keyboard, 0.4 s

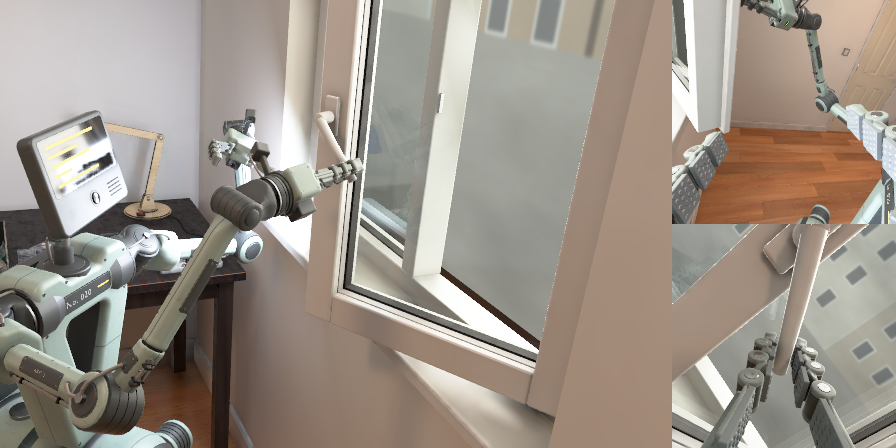R 50 349 1144, 67 -6 74, 54 -64 -54, 16. L -155 464 1431, 18 14 -97, -87 -44 -22, 116. Camera 1722, 3 36 93, 100 -8 0

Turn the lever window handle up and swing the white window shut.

R> d12 r25 s9 k10 l14 x15
